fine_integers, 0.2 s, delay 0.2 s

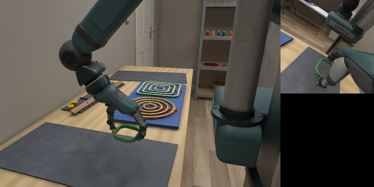R 32 428 107, 19 3 -98, -13 -99 -6, 71, tips 15 5 124, 21 90 126, 4 92 125. Base. Camera -456 249 400, 91 25 -34, 27 -96 0
3180,42777,10717,-30759,2110,-2882,7080,1497,524,12438,2145,9040,12553,405,9169,12470,0,0,0

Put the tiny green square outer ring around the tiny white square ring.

3384,42780,10849,-27814,7087,-5188,5583,1697,2125,12338,2040,7863,12574,414,8781,12461,4,0,0
